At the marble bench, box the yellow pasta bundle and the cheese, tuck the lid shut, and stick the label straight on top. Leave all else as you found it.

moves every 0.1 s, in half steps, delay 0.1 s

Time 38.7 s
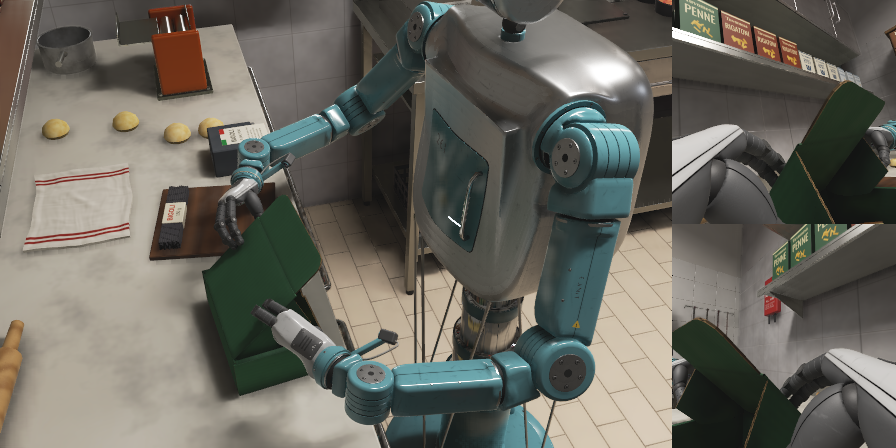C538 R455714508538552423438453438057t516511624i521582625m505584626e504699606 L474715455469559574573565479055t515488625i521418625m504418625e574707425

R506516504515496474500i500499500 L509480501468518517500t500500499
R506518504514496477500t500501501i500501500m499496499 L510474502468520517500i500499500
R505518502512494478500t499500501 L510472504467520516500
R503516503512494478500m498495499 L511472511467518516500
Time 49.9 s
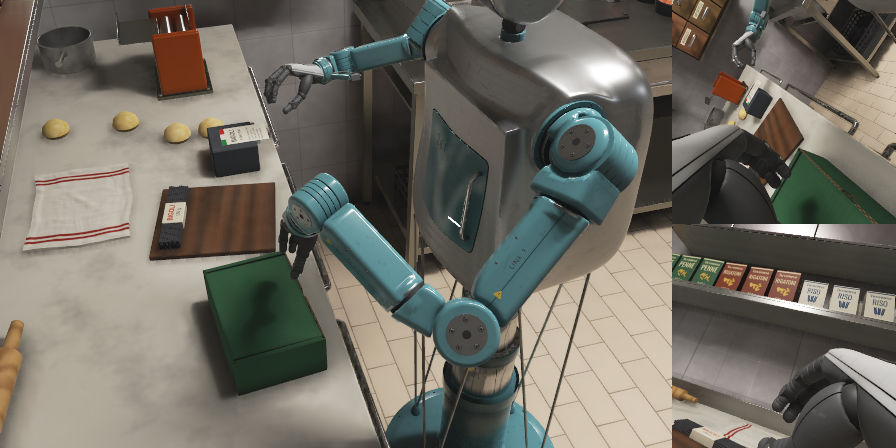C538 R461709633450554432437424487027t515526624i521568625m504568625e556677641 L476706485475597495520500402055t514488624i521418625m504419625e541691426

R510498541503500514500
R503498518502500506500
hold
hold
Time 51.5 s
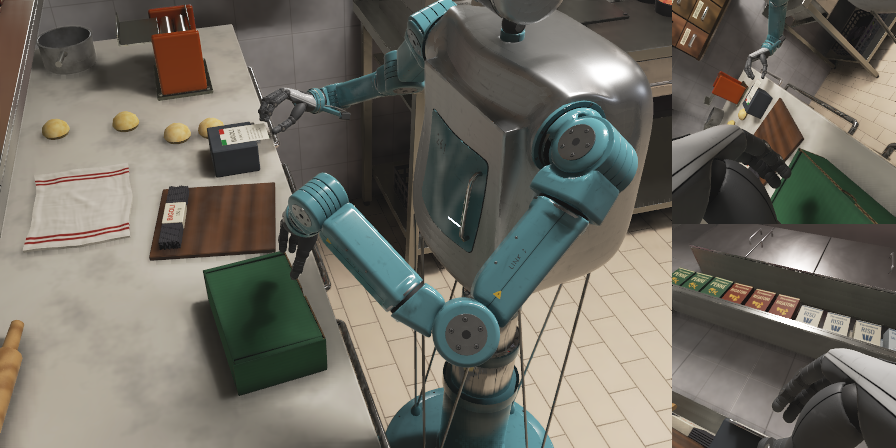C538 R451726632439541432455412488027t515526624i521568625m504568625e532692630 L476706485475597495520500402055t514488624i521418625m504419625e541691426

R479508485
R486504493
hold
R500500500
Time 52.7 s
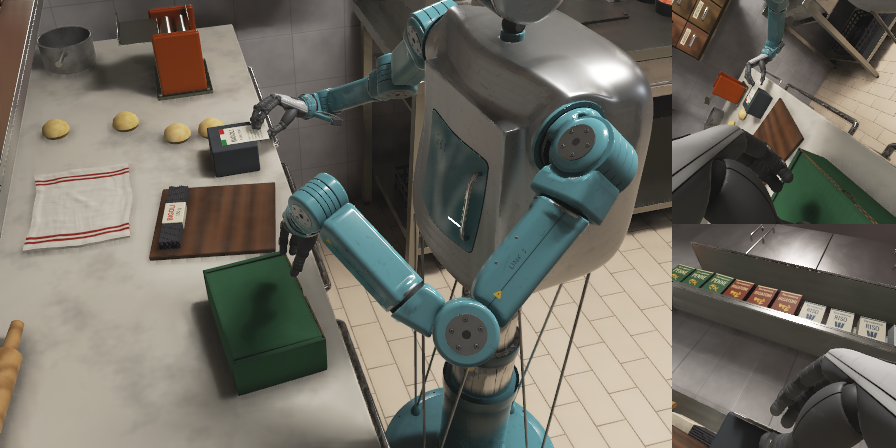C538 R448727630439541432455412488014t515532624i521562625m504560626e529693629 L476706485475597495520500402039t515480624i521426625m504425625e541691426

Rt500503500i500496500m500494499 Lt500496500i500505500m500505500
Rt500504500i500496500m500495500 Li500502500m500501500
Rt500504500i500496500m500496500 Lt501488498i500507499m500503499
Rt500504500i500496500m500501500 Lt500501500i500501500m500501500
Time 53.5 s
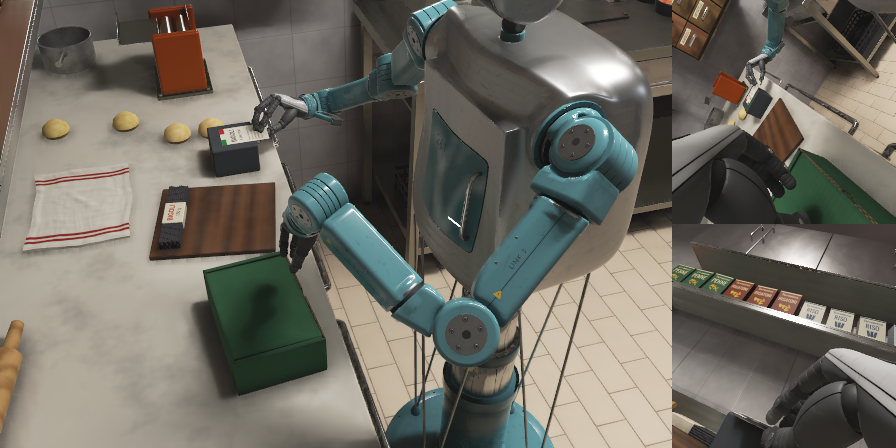C538 R448727630439541432455412488003t515535624i521552625m504555625e529693629 L476706485475597495520500402028t515474624i521432626m504430625e541691426

Rt501515496i499494497m501495498 Li500499500
R500500500m501494498
Rt501509497m500494497
Rt501511496i500492497m500493497e499490509
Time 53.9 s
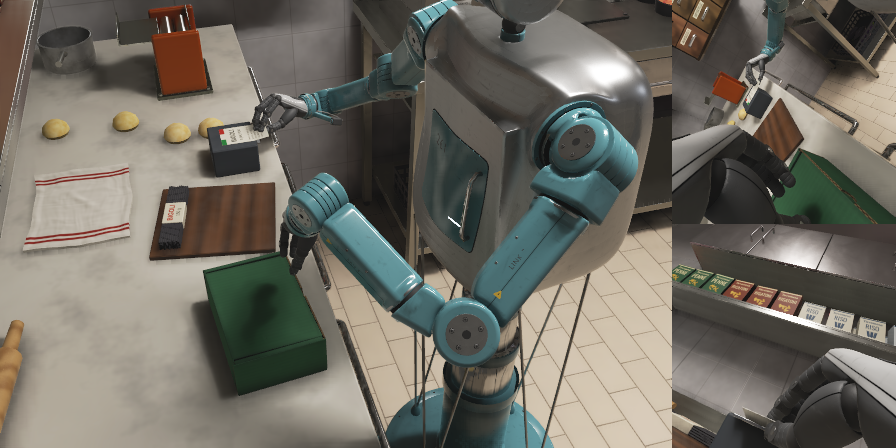C538 R448727630439540432455412488000t516541623i520552624m505555625e529693629 L476706485475597495520500402030t515476624i521431626m504430626e541691426

Ri500492496e497482514
Rt501513495i499491496e496480517
Rt501514494m500493496e493482516
Ri499491496e493482514
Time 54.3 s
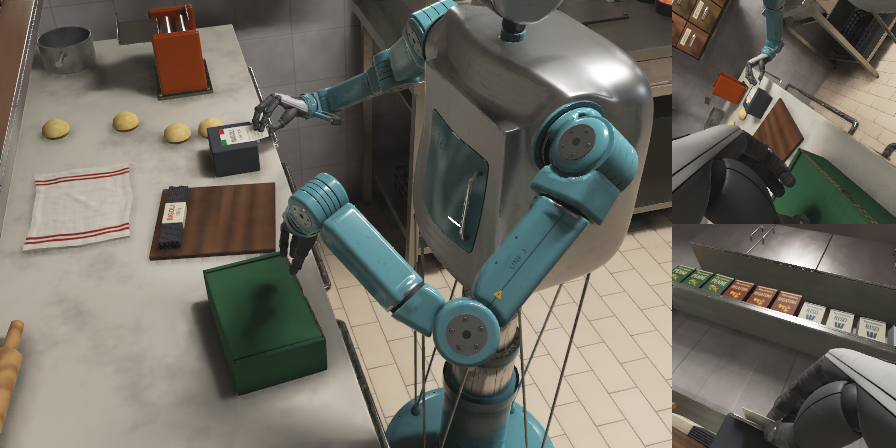C538 R448727630439540432455411488000t515541623i520551624m504555625e528689632 L476706485475597495520500402030t515476624i521431626m504430626e541691426

Re490482513
Re489482511
Re489482509
Re486484508
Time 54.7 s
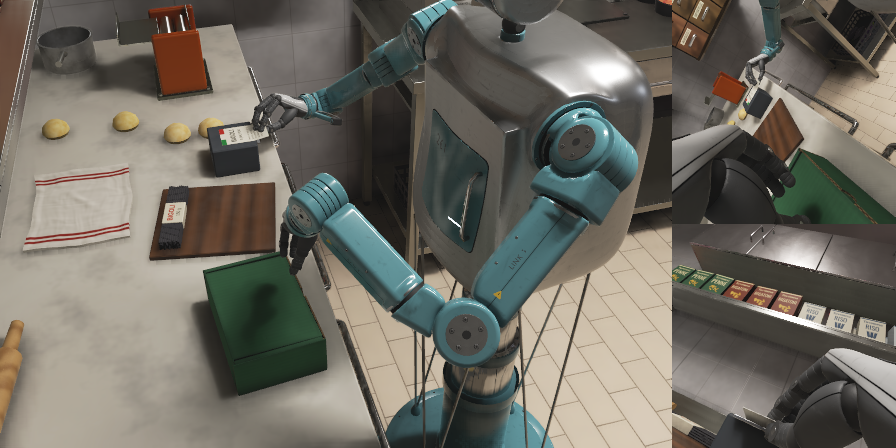C538 R448727630439540432455411488000t515541623i520551624m504555625e526685634 L476706485475597495520500402030t515476624i521431626m504430626e541691426

Re486484508
Re485484506
Re484486504
Re484486504
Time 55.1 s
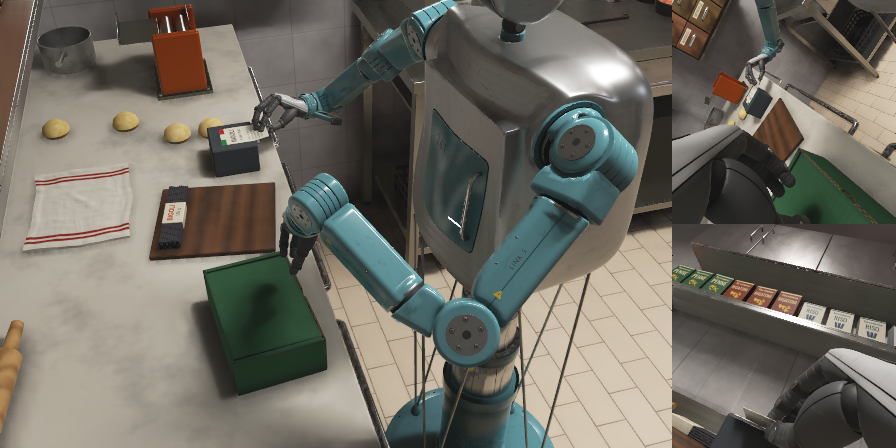C538 R448727630439540432455411488000t515541623i520551624m504555625e523682635 L476706485475597495520500402030t515476624i521431626m504430626e541690426

Re484486504
Re484488502
hold
Re482490499
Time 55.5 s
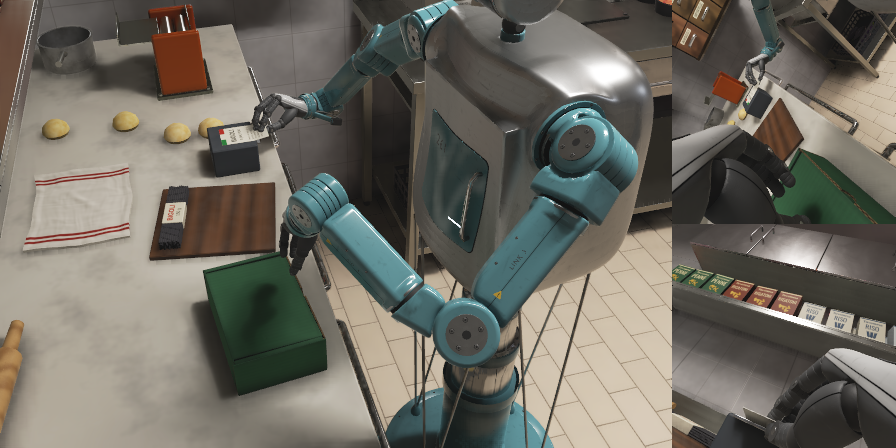C538 R448727630438540432455411488000t515541623i520551624m504555625e520680636 L476706484475597495520500402030t515476624i521431626m504430626e541691426

hold
Re482490499
hold
R498498501e483488501
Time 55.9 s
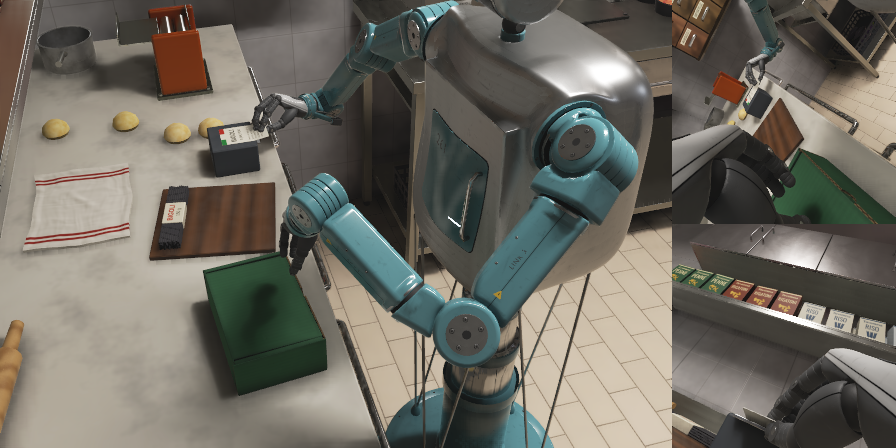C538 R448727630438540432455412488000t515541623i520551624m504555625e517678636 L476706484475597495520500402030t515476624i521431626m504430626e541691426

R496488500e486476508
R493474499
R488458496501500497500
R484442493501500493500i500489495m501495498
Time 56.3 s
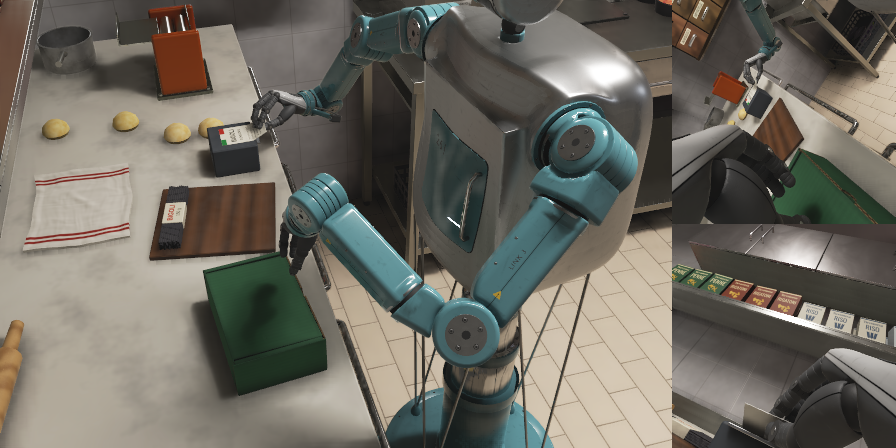C538 R446723630439541433454412488000t516541623i520552624m504552624e515670639 L476706485475597495520500402030t515476624i521431626m504430626e541691426

R479428487504500488500
R481420475504498483500
R489418457506498478500
R498422438507498475500
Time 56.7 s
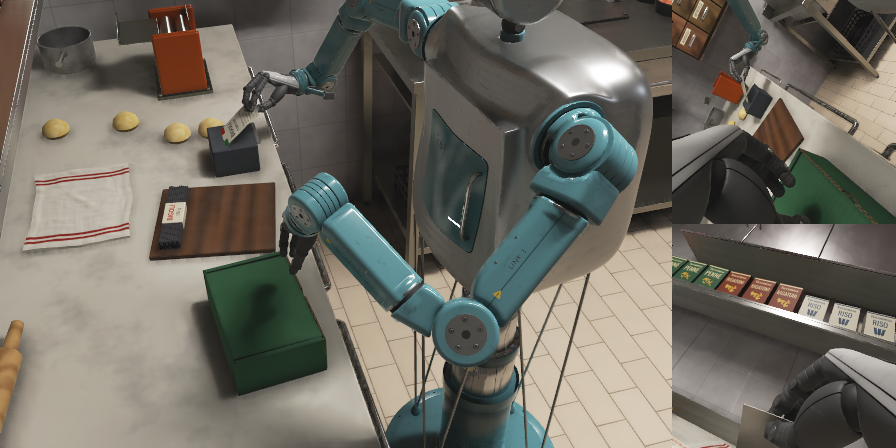C538 R443707625444550434444418485000t516541623i522551624m505552624e515646644 L476706485475597495520500402030t515476624i521431626m504430626e541691426

R511434417506498474500
R518448402506496474500 L497500499500498500500
R519458395506496474500 L495500498501494497500
R515466390505496474500 L490502498503490497500
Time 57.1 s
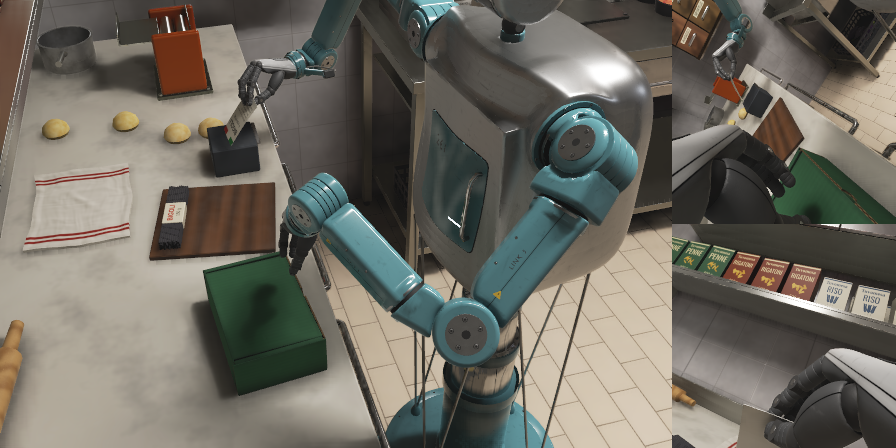C538 R446696606456564437430431480000t516541623i522551624m505552624e516623642 L475706484475597495522500402030t515476624i521431626m504430626e541691426

R512476387505496476500 L481502495504480494500
R507482385505496481500 L474504494505472491500
R501488387505496485500 L467504494506466489500
R495492388502496488500 L466504492506464489500
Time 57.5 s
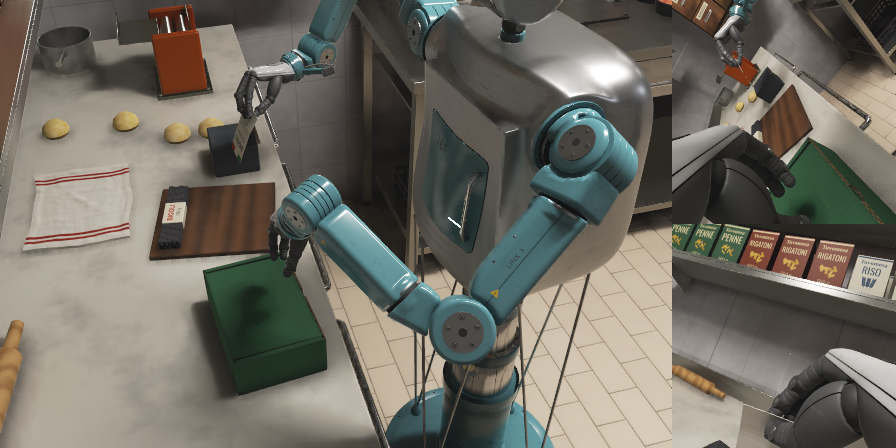C538 R448693583467572439421443476000t516541623i522551624m505552624e518616641 L471707483482598494539502408030t515476624i521431626m504430626e539691428

R490498387500496496500 L466504492506462489500
R488500386498496501500 L466504492506462489500
R488504386498496505500 L464504491506462489500e487492510
R488508388498498510500 L464504491506462489500e485482500
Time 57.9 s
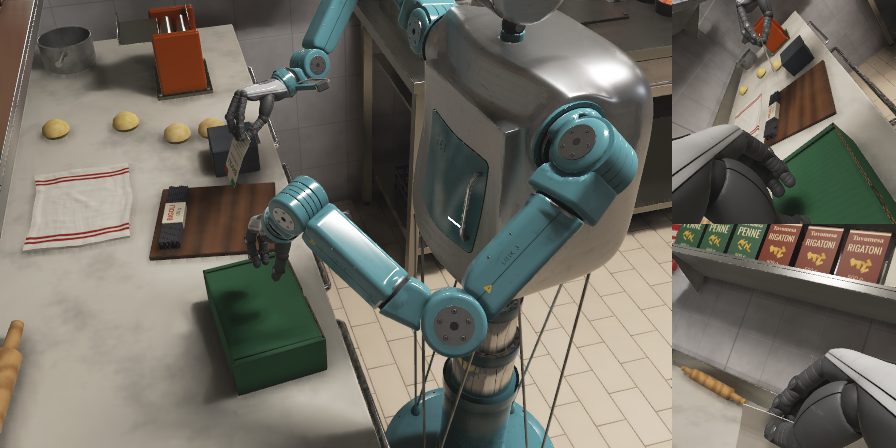C538 R446692559470572437421444474000t516541623i522551624m505552624e514631643 L464708481492600496563501422030t515476624i521431626m504430626e537690431

R489510390495500513500 L466506490508464488500e486484502
R494512390493500514500e479664474 L468506490509464490500
R504514388493500514500e474652452 L466504490507462491500
R515514385493500516500 L466504490506462489500
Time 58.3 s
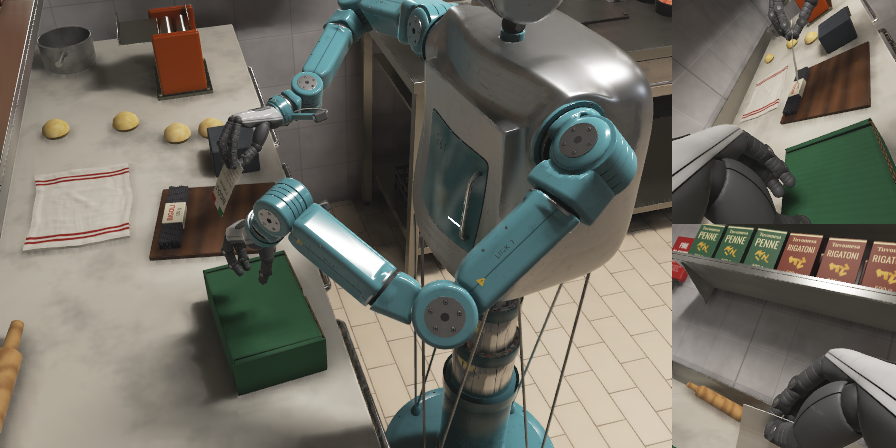C538 R446694536464566434427436476000t516541623i522551624m505552624e508663638 L457709480501600500581499442030t515476624i521431626m504430626e533687433

R529518391492502516500 L466506490506464489500
R537518396490504517500 L468506490506464489500
R539520406491504515500 L470504491507466491500
R535518423492504512500 L474502494505470491500
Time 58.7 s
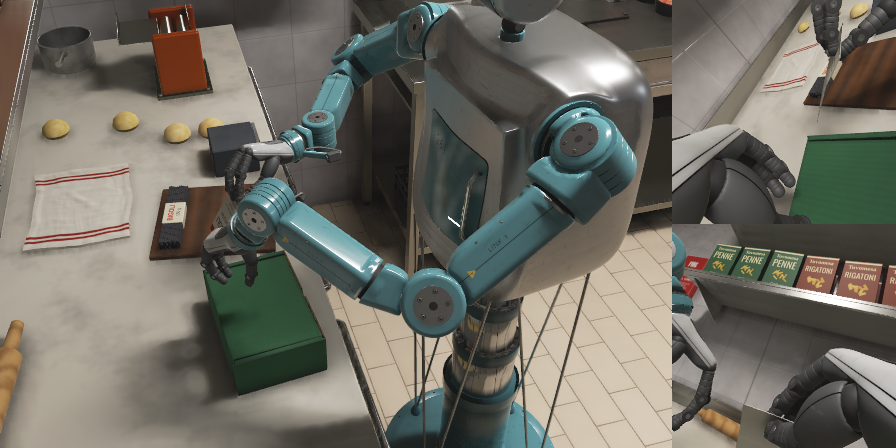C538 R452698514456557431434427481000t516541623i522551624m505552624e506687622 L450710478509599507593494464030t515476624i521431626m504430626e530685437

R525512446493502509500 L481504495504478494500
R517506467 L488502496503486497500
R507504486
hold
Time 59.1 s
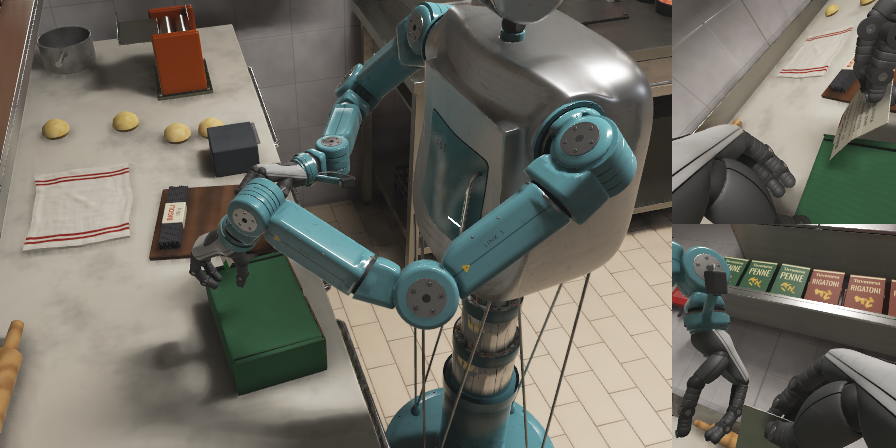C538 R456699506453553430437424484000t516541623i522551624m505552624e508695615 L448711477511599510596491475030t515476624i521431626m504430626e528684439

hold
hold
B499502500
B498512499
B497528498
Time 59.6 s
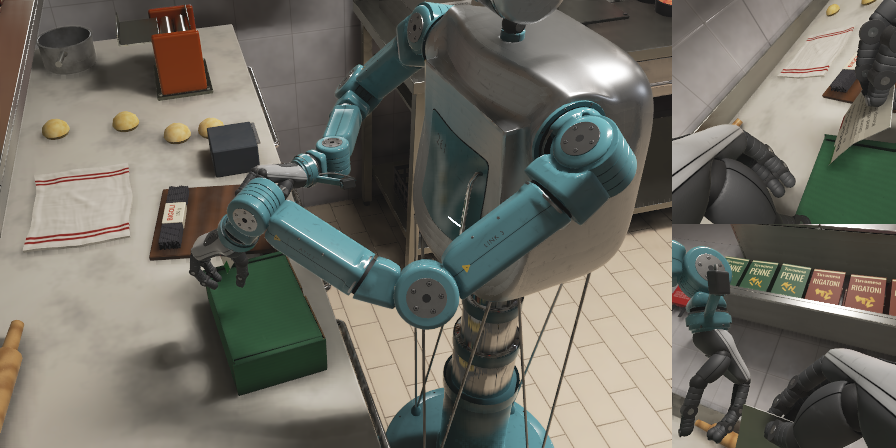C538 R457699505453553430437424485000t516541623i522551624m505552624e509695613 L448711476511599510596491475030t515476624i521431626m504430626e529684438

L504500494500500500500 B496541498
B495545498
B495540498
Rt501513495i498489494m500496498 B496527498
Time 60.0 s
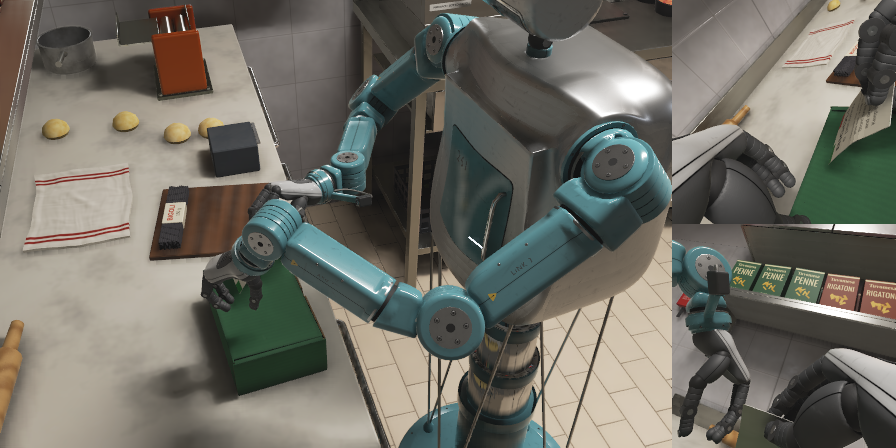C538 R465699488452553430437424485000t516541623i522551624m505552624e518695598 L457711460511599510596492474030t515476624i521431626m504430626e537684422

hold
hold
hold
hold
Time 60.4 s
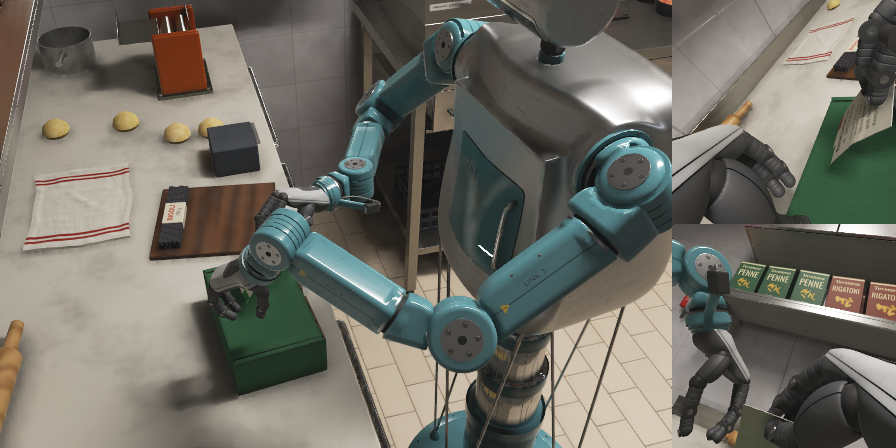C538 R466699488452553430437424485000t516541623i522551624m505552624e519695596 L458711459511599510596491474030t515476624i521431626m504430626e538684420

hold
hold
hold
R499510498498500505500
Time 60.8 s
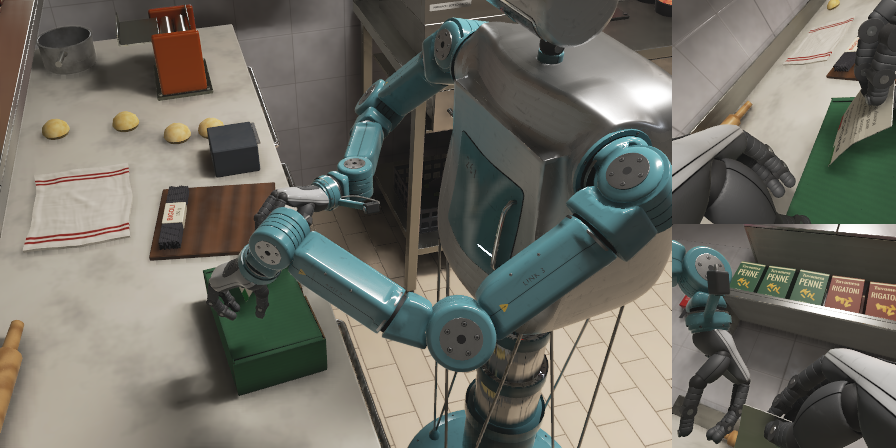C538 R466699487452553430437424485000t516541623i522551624m505552624e519695596 L458711459511599510596491474030t515476624i521431626m504430626e538684420

R502522490496500510500
R503540481493500516500
R504552479491500521500
R508556484494500518500
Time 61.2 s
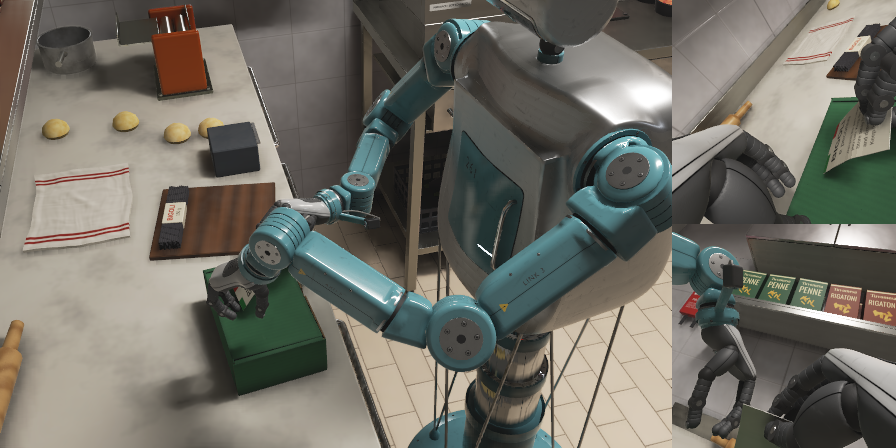C538 R466706484447545428446417489000t516541623i522551624m505552624e526702591 L458711458511599510596491474030t515476624i521431626m504430626e538684420

R511550491496500512500
R513542499
R514540503499500503500
R513536505
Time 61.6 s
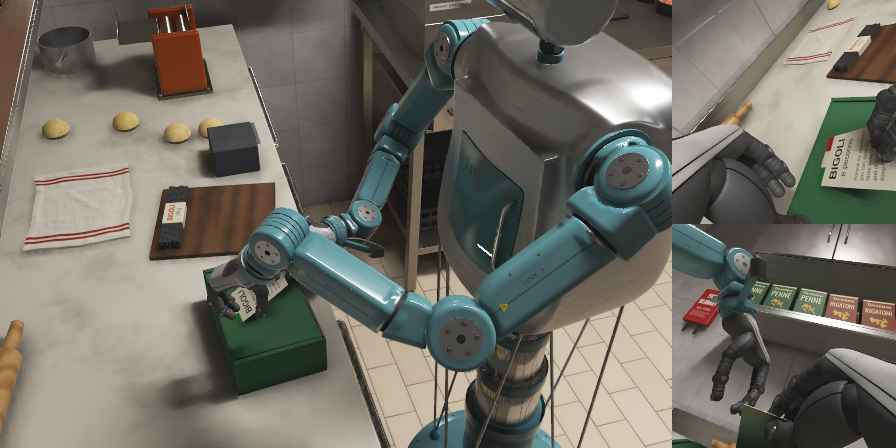C538 R469716483444540427451414490000t516541623i522551624m505552624e529705588 L458711458511599510596491474030t515476624i521431626m504430626e538684420

R512532504
R508528503
R505522502
R503512501
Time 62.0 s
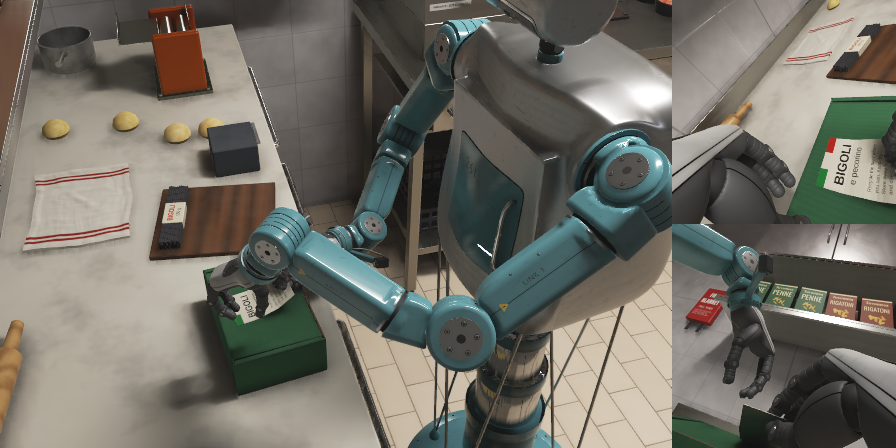C538 R471721484444540427451414490000t516541623i522551624m505552624e530706588 L458711458511599510596491474030t515476624i521431626m504430626e538684420

R502504499
hold
hold
R500502500 L500504511
